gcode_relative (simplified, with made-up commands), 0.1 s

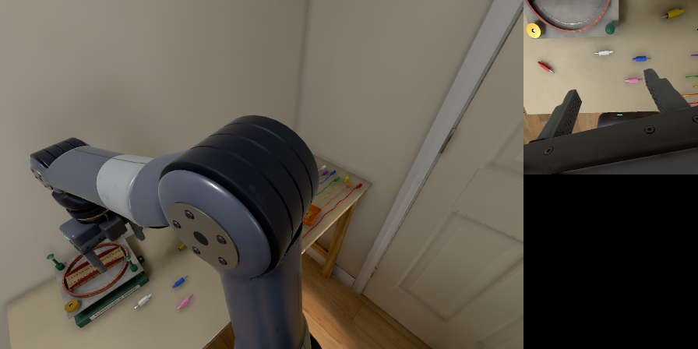R 423 128 993, 1 0 -100, 30 -95 0, 79. Base. Camera 5 97 1428, 59 -52 -62, -66 -75 0

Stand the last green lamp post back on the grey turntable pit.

M2
